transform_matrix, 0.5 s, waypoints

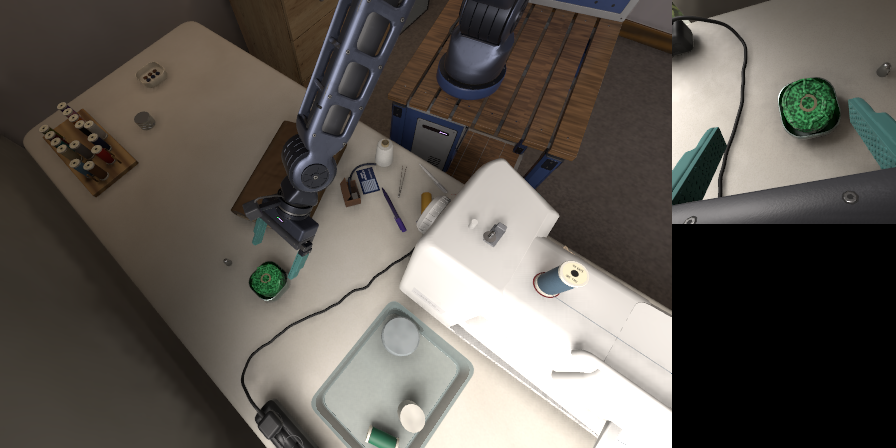R 951 -234 170, 63 -14 -76, -22 -98 0, 102. Camera 1029 25 766, -30 -28 -91, -50 86 -10
matrix: 0.744 -0.220 0.630 0.951 -0.168 -0.975 -0.142 -0.234 0.646 0.000 -0.763 0.170; gripper: 0.102

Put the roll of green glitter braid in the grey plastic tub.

matrix: 0.744 -0.219 0.632 0.997 -0.168 -0.976 -0.141 -0.272 0.647 -0.001 -0.762 0.081; gripper: 0.089
